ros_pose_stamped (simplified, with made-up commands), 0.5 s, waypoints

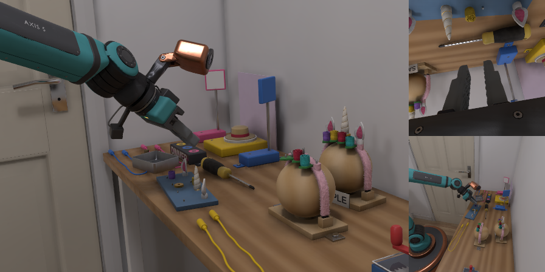R 590 190 114, 70 1 -72, -2 100 0, 19. Base. Camera 130 -716 352, 47 85 -23, 87 -49 -6
pose: {position: {x: 0.5898, y: 0.1900, z: 0.1141}, orientation: {x: -0.008, y: 0.926, z: 0.004, w: 0.377}}
gripper: {position: 0.0190}
base: {forward: 0.0000, left: 0.0000, turn_left: 0.000}

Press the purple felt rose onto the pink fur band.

pose: {position: {x: 0.5748, y: 0.2722, z: 0.0706}, orientation: {x: 0.136, y: 0.915, z: -0.057, w: 0.375}}
base: {forward: 0.0000, left: -0.0001, turn_left: 0.000}
